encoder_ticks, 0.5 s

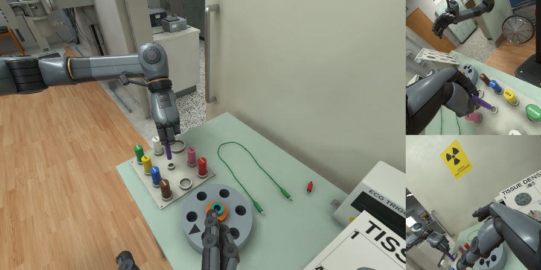R joints -5 36 4 120 -92 44 -150, 491 -120 281, 11 95 -29, 99 -9 11, 96, tips 17 -13 122, 29 106 123, 6 107 125, -18 107 121. L joints 45 58 -39 72 -74 83 98, 565 220 143, 1 1 -100, 8 100 1, 6, tips 17 -34 123, 24 -58 124, 6 -55 125, -13 -41 58. Torso joints 715. Base. Camera 489 -230 554, 29 68 -67, 91 -41 -2
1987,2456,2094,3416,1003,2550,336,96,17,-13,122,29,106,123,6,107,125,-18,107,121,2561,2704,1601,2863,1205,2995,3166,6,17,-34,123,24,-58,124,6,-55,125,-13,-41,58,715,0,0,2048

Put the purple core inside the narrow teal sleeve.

1987,2455,2094,3416,1003,2550,336,96,17,-13,122,29,106,124,6,107,125,-18,107,121,2671,2615,1593,2847,1181,3013,3282,0,20,-59,113,23,-46,120,6,-42,118,-13,-42,56,715,0,0,2048
